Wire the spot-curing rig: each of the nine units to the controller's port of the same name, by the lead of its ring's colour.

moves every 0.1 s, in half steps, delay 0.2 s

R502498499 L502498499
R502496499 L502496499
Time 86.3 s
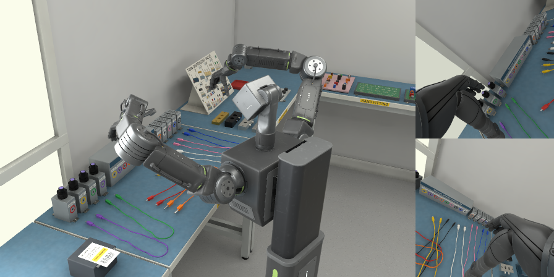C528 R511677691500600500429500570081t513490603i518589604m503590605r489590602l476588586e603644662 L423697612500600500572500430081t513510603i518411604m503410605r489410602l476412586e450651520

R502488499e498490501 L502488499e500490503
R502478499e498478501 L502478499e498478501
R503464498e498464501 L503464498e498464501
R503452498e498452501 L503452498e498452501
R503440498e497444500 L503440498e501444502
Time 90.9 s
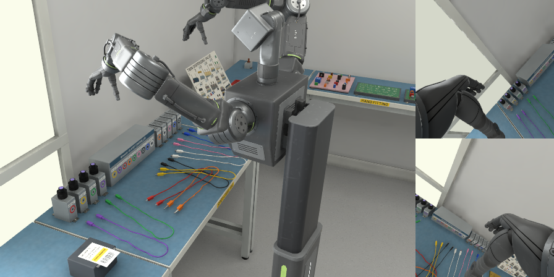C528 R483621682500600500414500552081t513490603i518589604m503590605r489590602l476588586e579587674 L415641585500600500586500448081t513510603i518411604m503410605r489410602l476412586e462594501

B508493583
B508492585
B508492586
B507492586
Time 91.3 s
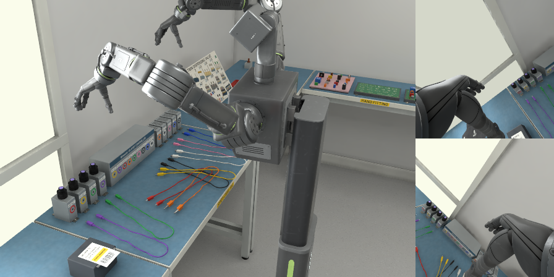C528 R458621666500600500405500531081t513490603i518589604m503590605r489590602l476588586e553587681 L414641556500600500595500469081t513510603i518411604m503410605r489410602l476412586e479594485

B507492584
B507492580
B507493576
B506494572
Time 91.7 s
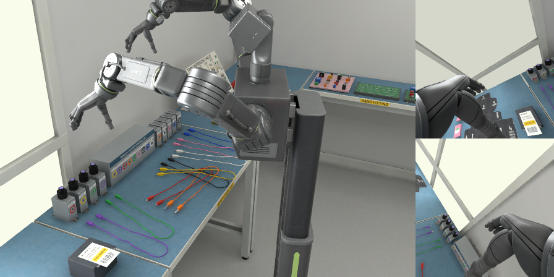C528 R436621644500600500400500507081t513490603i518589604m503590605r489590602l476588586e524587681 L420641526500600500600500493081t513510603i518411604m503410605r489410602l476412586e500594473

B506494566
B505494559
B504495551
B503496543
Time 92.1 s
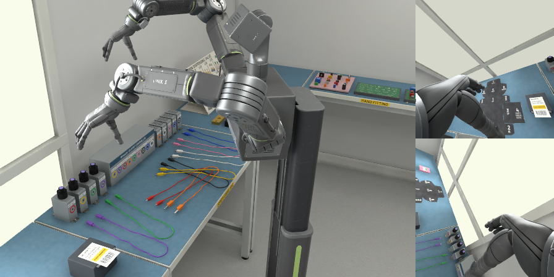C528 R422621620500600500401500486081t513490603i518589604m503590605r489590602l476588586e500587675 L430641502500600500599500514081t513510603i518411604m503410605r489410602l476412586e520594467

B503497533
B502498524
B502499515
hold
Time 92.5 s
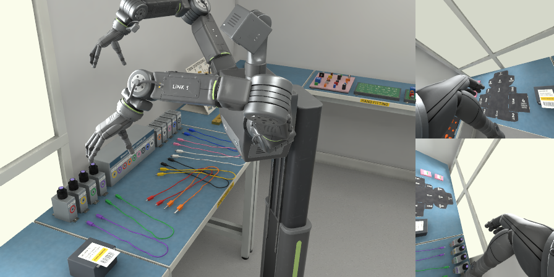C528 R416620605500600500404500473081t513490603i518589604m503590605r489590602l476588586e486587670 L440640489500600500596500527081t513510603i518411604m503410605r489410602l476412586e533594466

hold
hold
hold
hold
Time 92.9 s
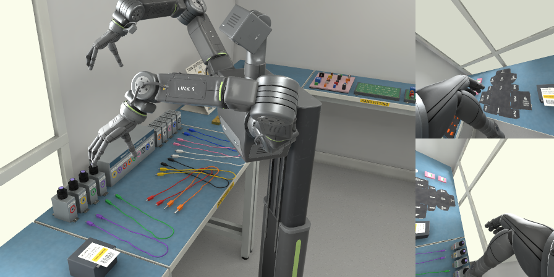C528 R414621602500600500404500471081t513490603i518589604m503590605r489590602l476588586e483587668 L441641486500600500596500529081t513510603i518411604m503410605r489410602l476412586e535594466

hold
hold
hold
Rr500497501
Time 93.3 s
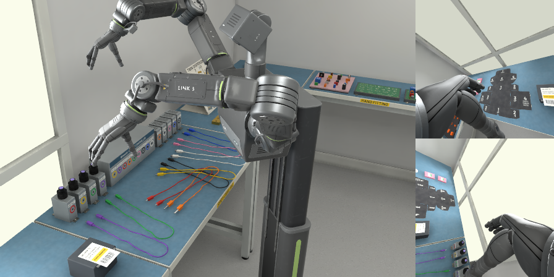C528 R414620602500600500404500471081t513490603i518589604m503590605r489590602l476588586e483587668 L441640486500600500596500529081t513510603i518411604m503410605r489410602l476412586e535594466

Ri501500500m501500500r500480500l501490505
Ri502500500r501451484l504464503
Rm502500500r502450462l506447484
Rr502470459l504459462
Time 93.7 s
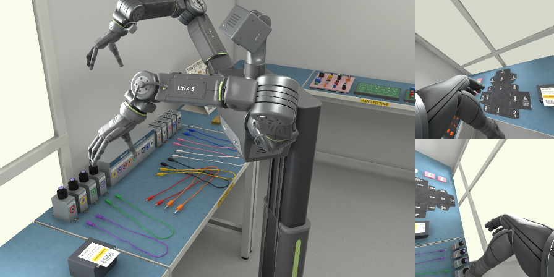C528 R414620602500600500404500471081t513490603i518589604m504590605r489575603l477581589e483587668 L441641486500600500596500529081t513510603i518411604m503410605r489410602l476412586e535594466

Rr501492474l502483464
Rl500500480
Rl501500496
Rr500501496l500501498
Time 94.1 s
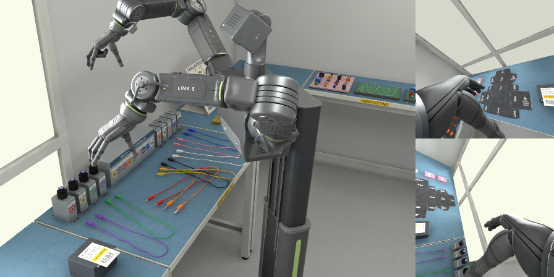C528 R414620602500600500404500471081t513489603i520589604m505590605r491533560l482532554e483587668 L441641486500600500596500529081t513510603i518411604m503410605r489410602l476412586e535594466

R501500504l500500498
R499502511496500501500l500500499
R491504522491500502500r500500499l500500499e491526525
R484508535487500503500e485544539
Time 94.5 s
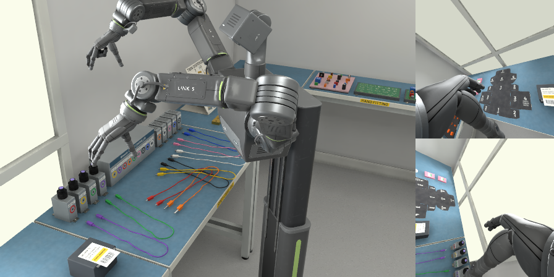C528 R414621602500600500404500471081t513489603i520589604m505590605r491534556l482533550e483587668 L441641486500600500596500529081t513510603i518411604m503410605r489410602l476412586e535594466

R475514550485500504500e482562552
R469522564481502505500e482582565
R464530581478504507500e485600572
R462540598473508508500e493620579
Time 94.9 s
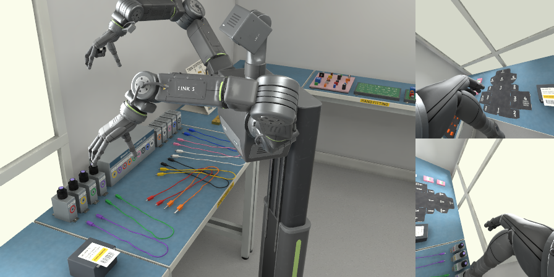C528 R411622607499600494404497471081t513489603i520589604m505590605r491534556l482533550e482593673 L441641486500600500596500529081t513510603i518411604m503410605r489410602l476412586e535594466

R458552616470514510500e502638582
R460566635469520512500e517656581
R465580654469526512500e532670574
R474598672470534510500
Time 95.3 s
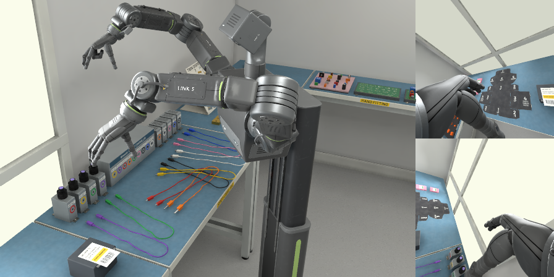C528 R405628621494598479404489476081t513489603i520589604m506590605r491534556l482533550e480610685 L441641486500600500596500529081t513510603i518411604m503410605r489410602l476412586e535594466

R487618687472540509500e570690552
R506636700473548508500e590692534
R530656709478554504500e611690516
R558672716483562501500e629680497
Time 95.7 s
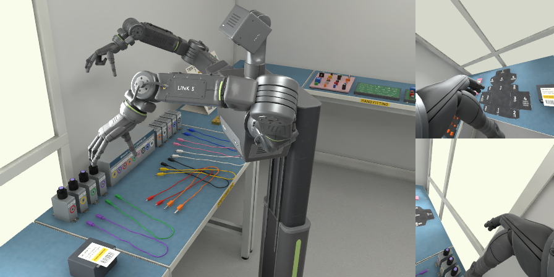C528 R399643647484592465402481495081t513489603i520589604m506590605r491534556l482533550e487637696 L441640486500600500596500529081t513510603i518411604m503410605r489410602l476412586e535594466

R588684715486566495500e643668476
R617692708491568489500
R648692694496570485500
R675688678501570479500
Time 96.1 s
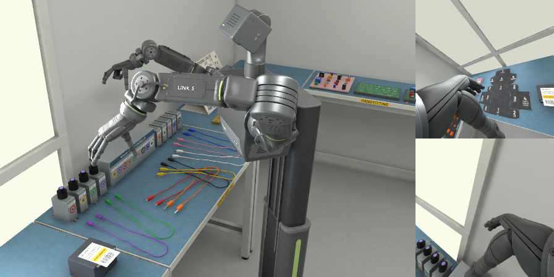C528 R407669680471588462406482528081t513489603i520589604m506590605r491534556l482533550e505667697 L441640486500600500596500529081t513510603i518411604m503410605r489410602l476412586e535594466

R699676660506568475500e652590415
R717660641511566469500e646568410
R727638620516560465500e633550407
R728614599518554461500e618532411
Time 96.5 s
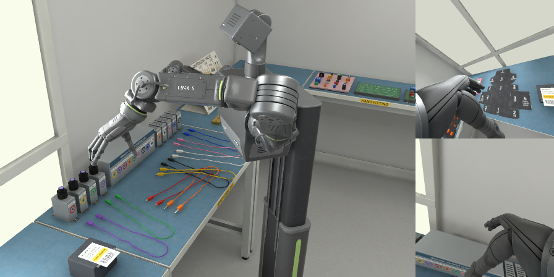C528 R432698708468591473421491560081t513489603i520589604m506590605r491534556l482533550e529685688 L441640486500600500596500529081t513510603i518411604m503410605r489410602l476412586e535594466

R717590578518548461500e602520416
R694568558516540465500e585510427
R660550541512534470500e566504439
R622532527510524477500e549500455
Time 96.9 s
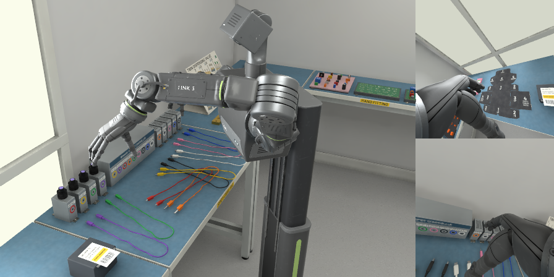C528 R467716725480597488440498580081t513489603i520589604m506590605r491534556l482533550e549692673 L441640486500600500596500529081t513510603i518411604m503410605r489410602l476412586e535594466

R578518516506516485500
R542510508503508490500
hold
hold
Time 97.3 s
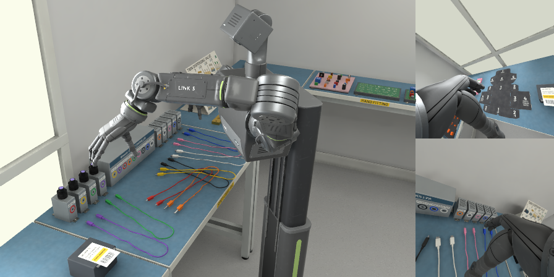C528 R486721729491599495451500587081t513489603i520589604m506590605r491534556l482533550e558693665 L442640486500600500596500529081t513510603i518411604m503410605r489410602l476412586e535594466

hold
R502498499
hold
R500500500500502500500t500503501i500494501m500497500
R497512502503508500500t500509501i500488501m500491500
R491526505503518500500t500512501i500486501m500488500
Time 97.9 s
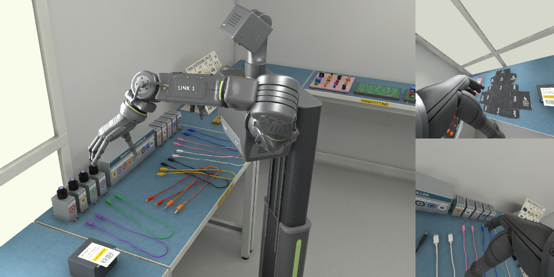C528 R487722730492600495452500588081t513489603i520589604m506590605r491534556l482533550e559693665 L441640486500600500596500529081t513510603i518411604m503410605r489410602l476412586e535594466

R485546507503530500500t500512500i500489500m500488500
R479560509500538500500t500511500i500489500m500488500
R475570510500544500500t500512500i500489500m500488500
R470574510500546500500t500513500i500490500m500488500
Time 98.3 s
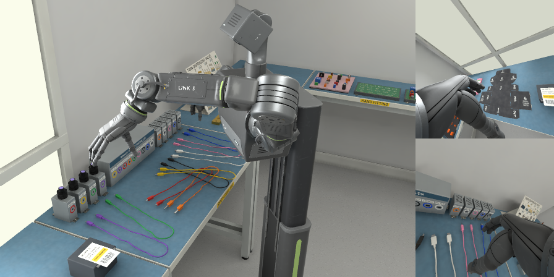C528 R486725730492600497459500591061t513502605i520574606m505577605r491534556l482533550e557695664 L442640486500600500596500529081t513510603i518411604m503410605r489410602l476412586e535594466

R470576510500548500500i500495500m500495500
R470576510500548500500t500503500i500497500m500495500
R470576510502548499500t500499500m500499500
R470576510502548499500t501509498i500494498m500494498r500500499l501500499
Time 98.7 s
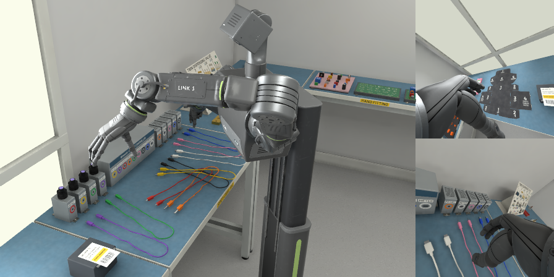C528 R482736732491600498482500598034t513516605i520562606m505564605r491534556l482533550e547703661 L441640486500600500596500529081t513510603i518411604m503410605r489410602l476412586e535594466

R470576510502548499500t500502500i500500499m500498500r500500499l501500500
R472570509501544502500t500508498i500497499m500496499
R476556508501536502500t499497501i500503501m500501501r500500501
R484542505501526502500
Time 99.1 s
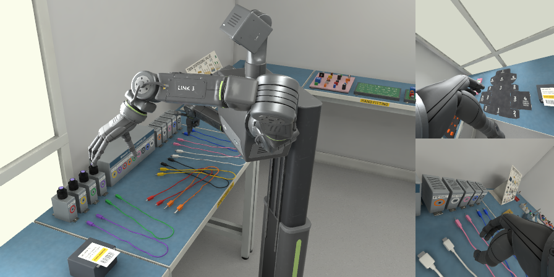C528 R477748734491600501508500600025t513521604i520558604m505559604r492534555l482533549e535709658 L441640486500600500596500529081t513510603i518411604m503410605r489410602l476412586e535594466

R490524503502516499500
R497514502500510500500m500501500
hold
hold
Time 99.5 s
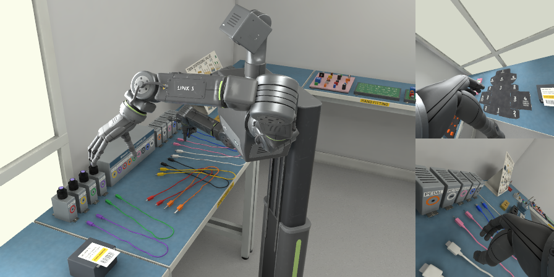C528 R473756735491600502524500597029t512518605i520560605m505560605r492534556l482533550e526712657 L441641486500600500596500529081t513510603i518411604m503410605r489410602l476412586e535594466

R502500499
hold
hold
hold
hold
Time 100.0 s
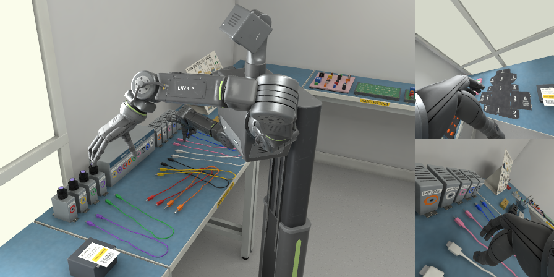C528 R473757735491600503526500597030t512518605i520561605m505561605r492534556l482533550e525712657 L441641486500600500596500529081t513510603i518411604m503410605r489410602l476412586e535594466

hold
R503498500
R504498499
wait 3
R501502502
R490518500
R476538498
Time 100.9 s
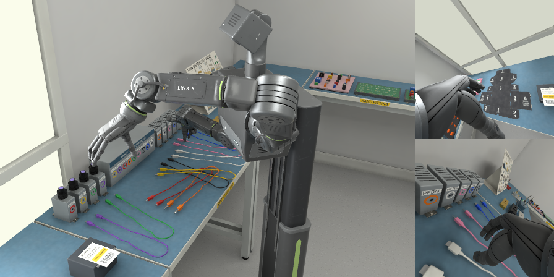C528 R473757735491600503526500597030t512518605i520561605m505561605r492534556l482533550e525712657 L441641486500600500596500529081t513510603i518411604m503410605r489410602l476412586e535594466

R466556498
R463566498
R470562500
R482556499
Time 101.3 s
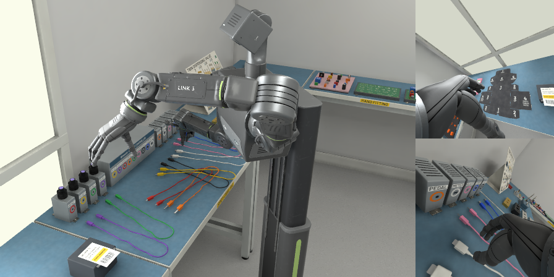C528 R470763735491600502526500596030t512518605i520561605m505561605r492534556l482533550e522712657 L441640486500600500596500529081t513510603i518411604m503410605r489410602l476412586e535594466

R492548499500500500500
R496540498
R499528498
hold
